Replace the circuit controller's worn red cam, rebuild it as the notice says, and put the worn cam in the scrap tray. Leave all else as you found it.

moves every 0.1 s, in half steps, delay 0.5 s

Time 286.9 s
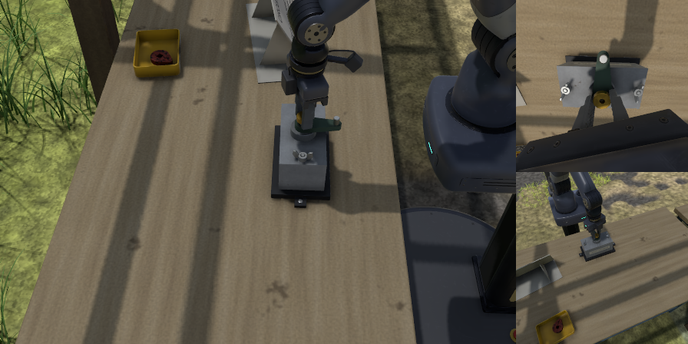C549 R520710465500600500503500400028e579590475

R502500500498618502500
R502500500498618502500
R502500500498620502500
R502500500498620502500
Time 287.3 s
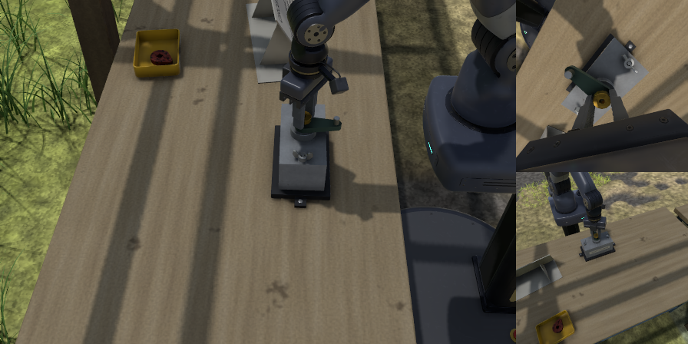C549 R521710465501600501424501434028e578591475

R502500500498616502500
R502500500498614502500
R502500500498598502500
R502500500498576502500
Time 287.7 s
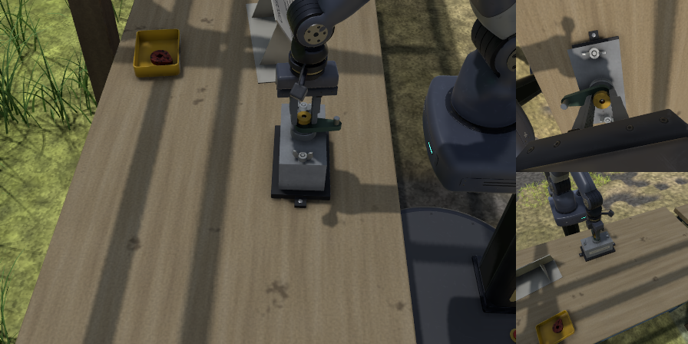C549 R521710465501600501402500518028e578591475

R502500500500542500500
R502498500500514500500
hold
hold
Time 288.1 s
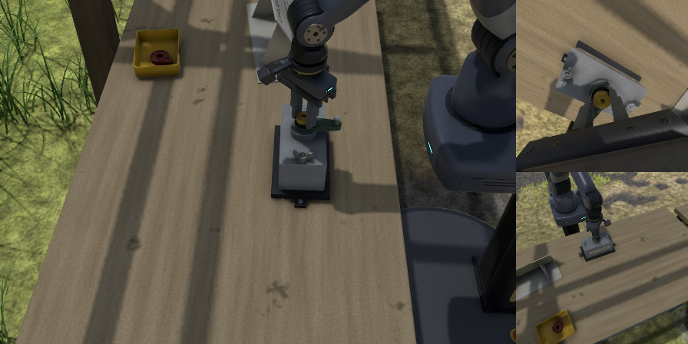C549 R520710465500600500446500584028e578591475

R502498500500470500516
R502498500500438500500
R502500500500410500500
R500500502500392500500
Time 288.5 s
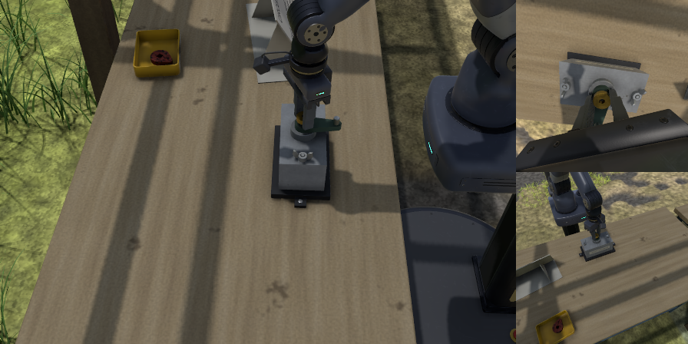C549 R520710465500600500463500593028e578591475

R500500502500384500500
R500498502500384500500
R502498502500382500500
R502498502500384500500
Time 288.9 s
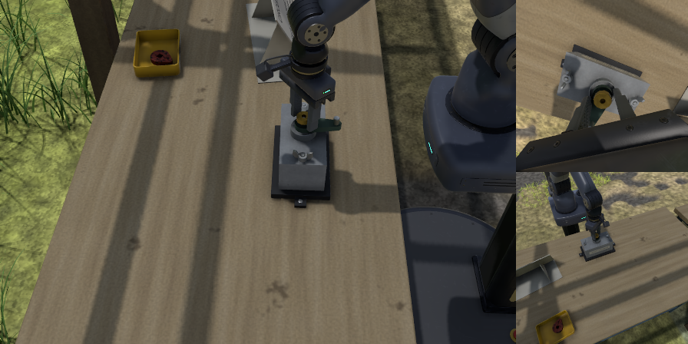C549 R521710464500600500429500571044e578590475

R502500500502384500500
R500500500502382500500
R500500502500382500500
R500498502500382500500
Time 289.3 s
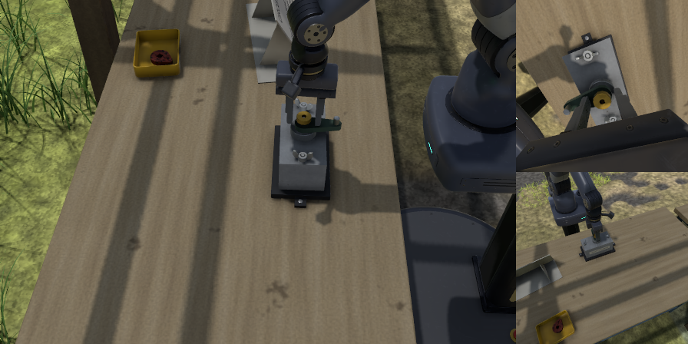C549 R521710465500600500401500490044e578590475

R502498502500380500500
R502498500500380500500
R502500502502384500500
R500500502502384500500
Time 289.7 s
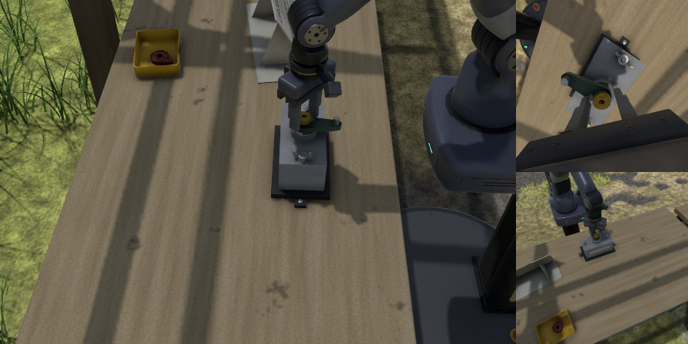C549 R520710465500600500445500416044e578591475

R500500502500380500500
R502498502500384500500
R502498502502382500500
R502498500502380500500
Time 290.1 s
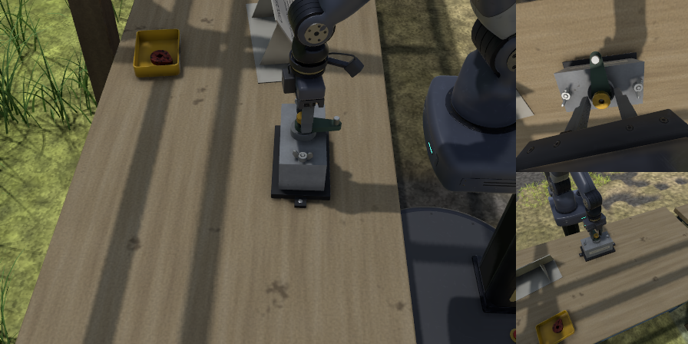C549 R521710465500600500530500405044e579590475

R500500500500384500500
R500500502500380500500
R500500502502382500500
R502498502502384500500
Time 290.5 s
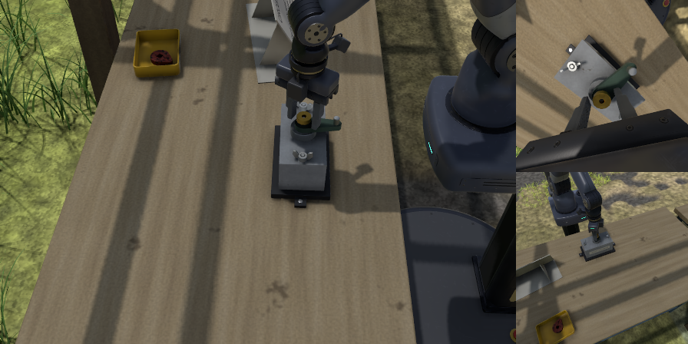C549 R521710465500600500597500475044e579590475

R502498500500382500500
R502500502500386500500
R500500502500400500500
R500498502500428500460
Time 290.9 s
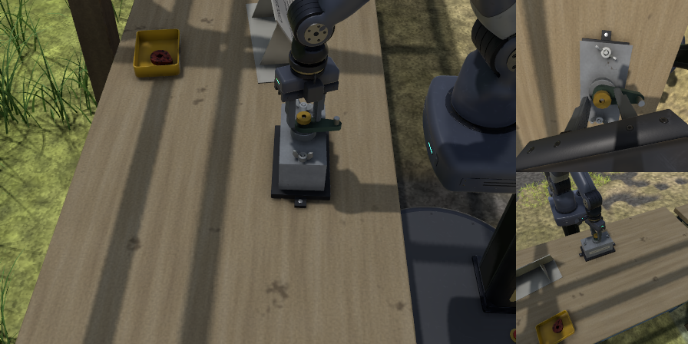C549 R520710465500600500586500551044e578591475

R502498500500458500460
R502500500500486500460
R502500502500498500466
hold
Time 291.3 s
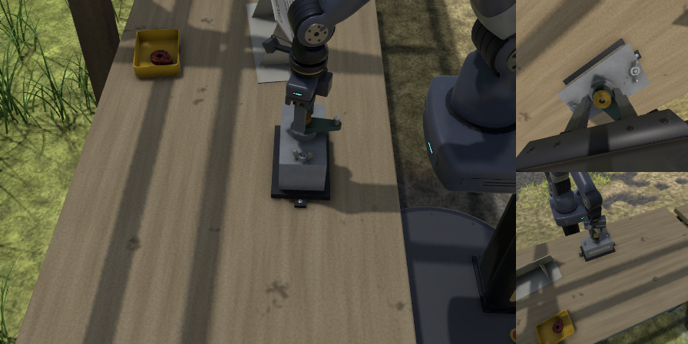C549 R521710465500600500521500598044e578591475

hold
R500500500500506500500
R500500500500530500500
R500500500500558500500
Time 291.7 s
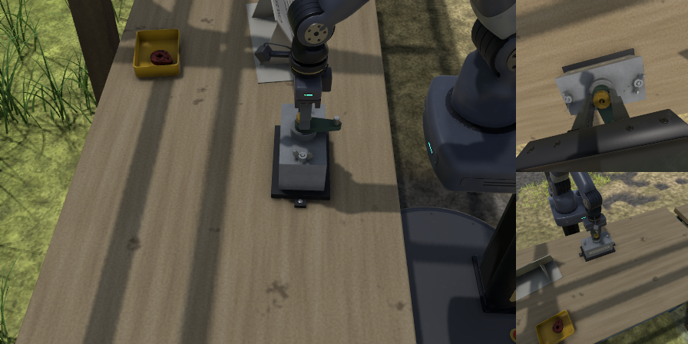C549 R521710465500600500502500600029e578590475

R500500500498588502500
R500500500498610502500
R500500500498618500500
R502500500498618500500
R502500500498616500500
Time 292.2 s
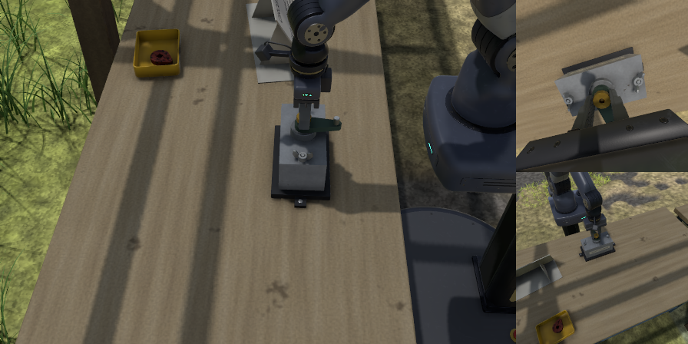C549 R521710465500600500524500597029e578591475

R502500500498618502500
R502500500498616502500
R502500500498620502500
R502500500498618502500
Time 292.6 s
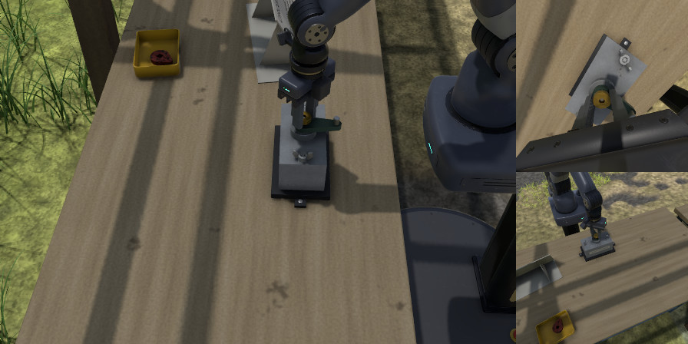C549 R521710465500600500583500555029e578591475

R502500500498620502500
R502500500498620500500
R502500500498620500500
R502500500498618500500
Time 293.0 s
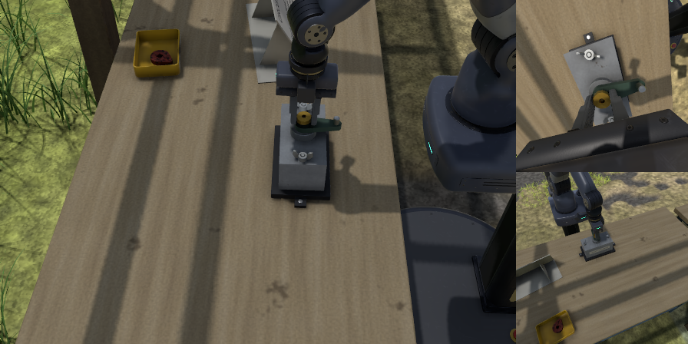C549 R520710465500600500596500471029e578591475

R502500500498620500500
R502500500498618502500
R502500500498618502500
R502500500498618500500
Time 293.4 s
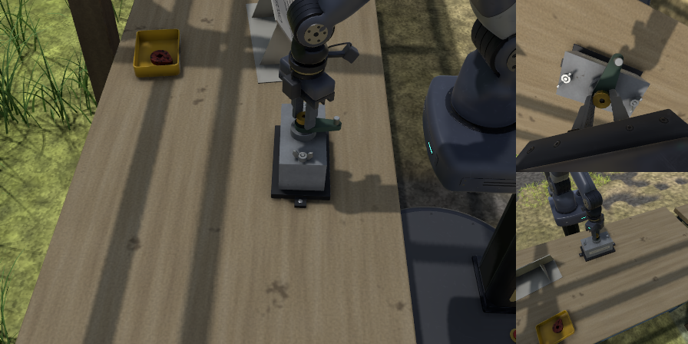C549 R520710465500600500537500407029e578591475

R502500500496616500500
R502500500496618502500
R502500498498618502500
R502500498498620502500
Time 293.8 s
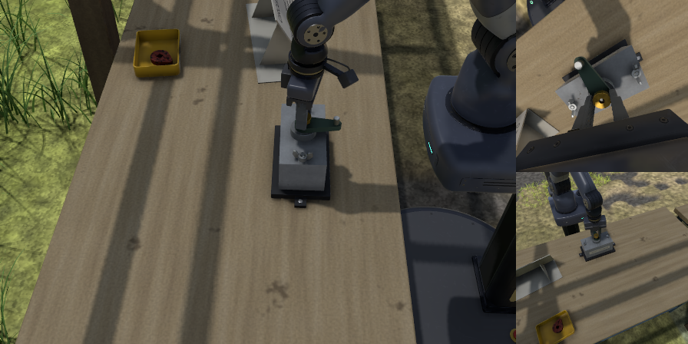C549 R520710465500600501440501420029e578591475

R502500498498618502500
R502500500498616502500
R502500500498614502500
R502500500498598502500
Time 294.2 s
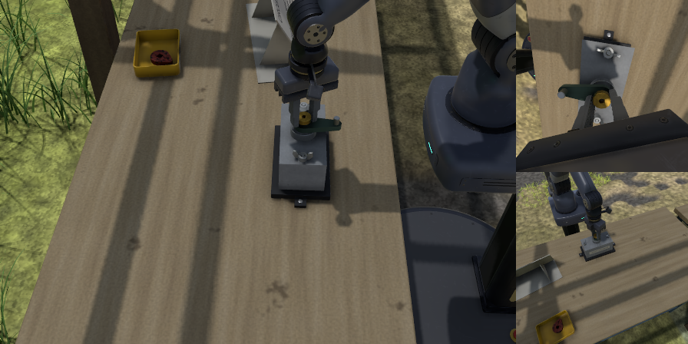C549 R520710465500600500400500496029e578591475

R502500500498576500500
R502500500500544500500
hold
hold
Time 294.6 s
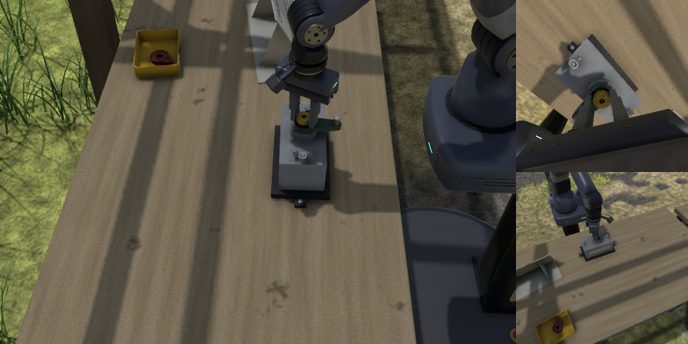C549 R521710465500600500425500567029e578591475

hold
R502500500500476500515
R502500500500450500500
R500498500500424500500
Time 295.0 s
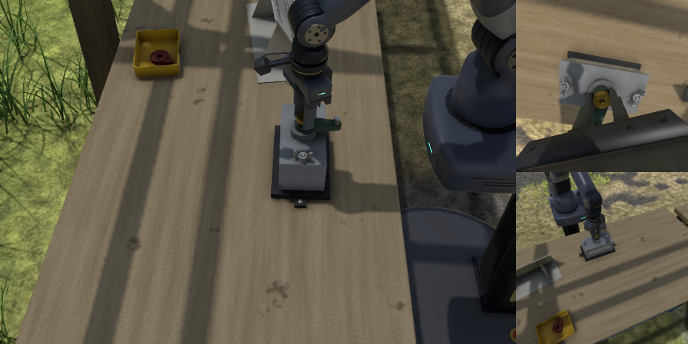C549 R521710465500600500463500593029e578591475

R500498502500402500500
R500500502500394500500
R502500502502390500500
R502498500502390500500
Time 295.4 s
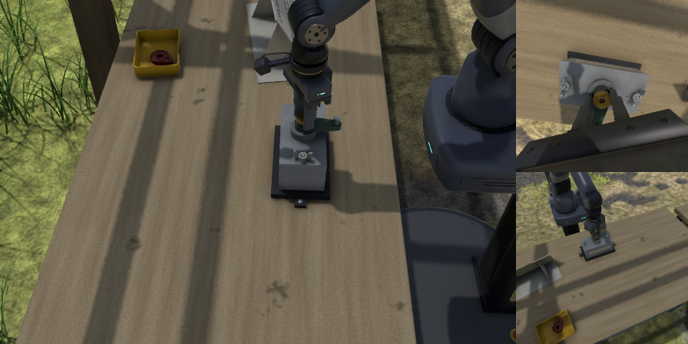C549 R521711465500600500453500588039e578591475

R502498500500390500500
R500500502500394500500
R500500502500394500500
R500498502500394500500
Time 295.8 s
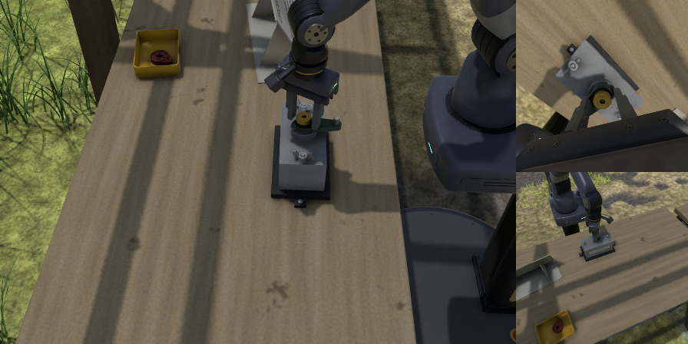C549 R520711465500600500406500535044e578591475

R502498502502392500500
R502500502502392500500
R502500500500392500500
R500500502500392500500
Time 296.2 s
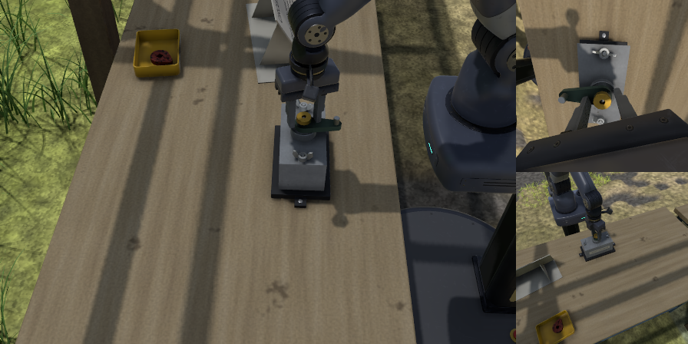C549 R521711465500600500411500454044e578591475

R500498502502396500500
R502498502502412500500
R502498500500438500460
R500500500500468500460
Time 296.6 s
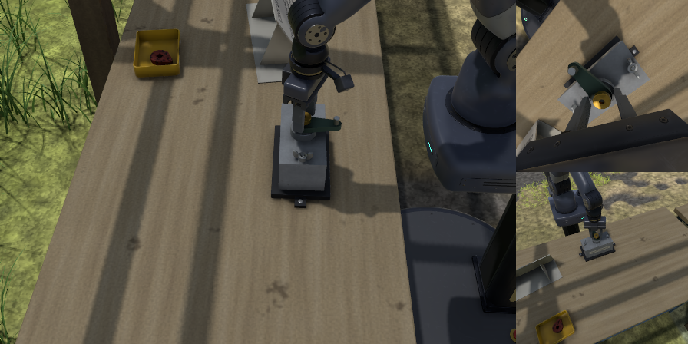C549 R521711465500600500473500404044e578591475

R500500502500490500460
R502500502500498500467
hold
hold
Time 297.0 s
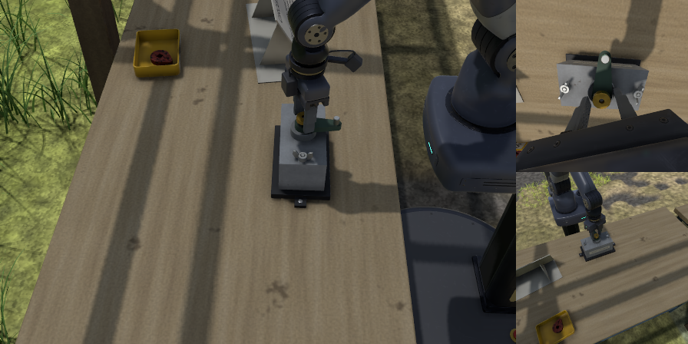C549 R521710465500600500541500409043e578590475

R502500500500504500500
R502500500500524500500
R502500500500546500500
R502500500498572500500
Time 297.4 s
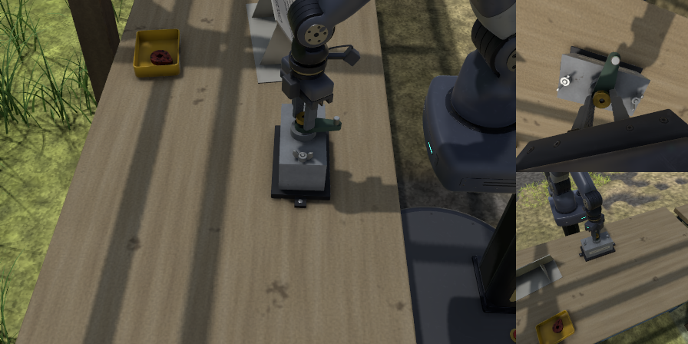C549 R520710465500600500550500413029e578591475

R502500500498594500500
R504500500498606500500
R504500500498600500500
R504500500498584500500
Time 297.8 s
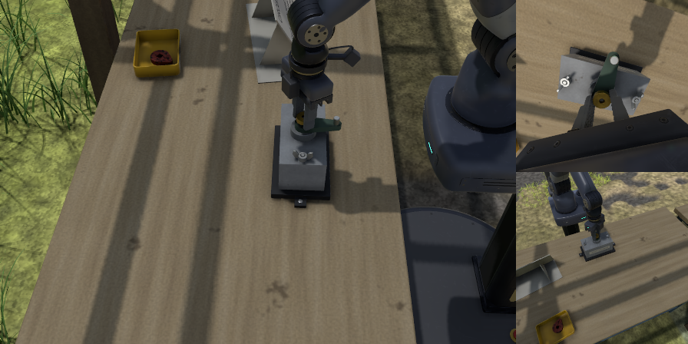C549 R520710465500600500539500408029e578591475

R504500500498562500500
R502500500498548500500
R502500498498542500500
R502498498498542502500
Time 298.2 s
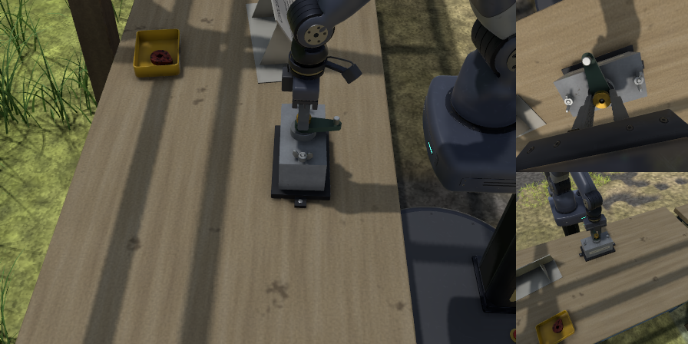C549 R520711465500600501471501404029e578591475

R502498498498540502500
R502498498498538502500
R502498498496540502500
R502498498496540502500
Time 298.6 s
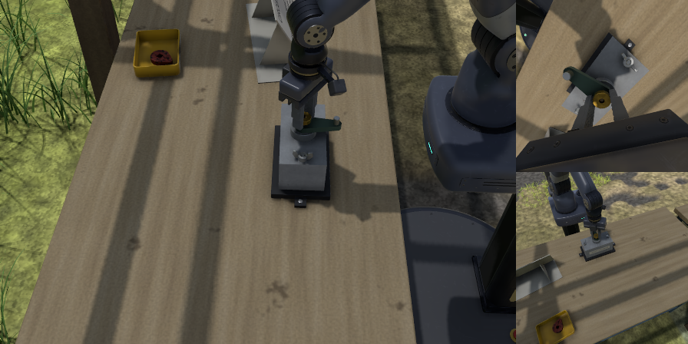C549 R520711465501600501432501426029e578591475

R502498498498540500500
R502498498498540500500
R502498498498540502500
R502498498498540502500
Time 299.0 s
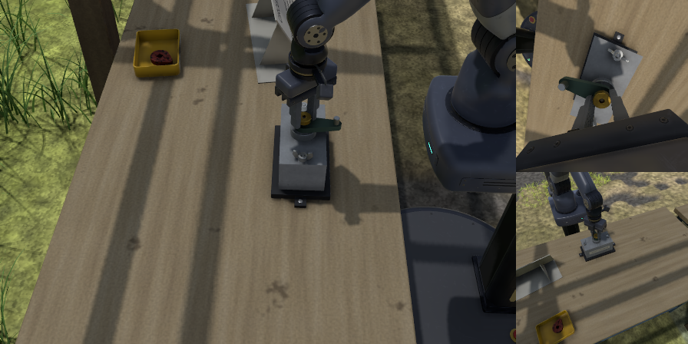C549 R520711465500600501413501450029e578591475

R502498498498540502500
R502498498498540500500
R502498498498538500500
R502498500498530500500
